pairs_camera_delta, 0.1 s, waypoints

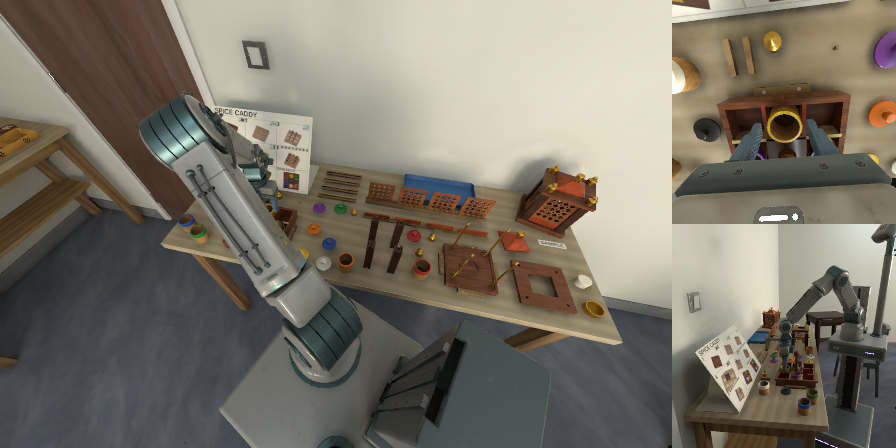R -258 -63 904, 0 62 79, 97 18 -14, 63. Base. Head -55 52. Camera 743, 0 -62 -79

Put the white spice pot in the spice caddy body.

position x=-46 y=-57 z=-9 rotation rx=+0.5 ry=+0.0 rz=+0.2 | base forward=+0 left=+0 turn_left=+0.1 | head pan=+0.6 tilt=+0.0
